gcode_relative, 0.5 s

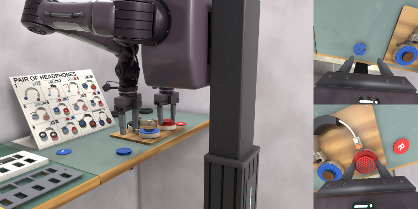R 290 -271 52, 0 0 -100, -25 -97 0, 64. L 266 16 86, 0 0 -100, 12 -99 0, 71. Base. Camera -394 803 375, 55 -81 -20, -83 -56 -1

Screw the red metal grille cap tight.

T1 G91 G1 X0.5 Y0.0 Z0.3 A0.1 B0.1 C12.0 S63.6
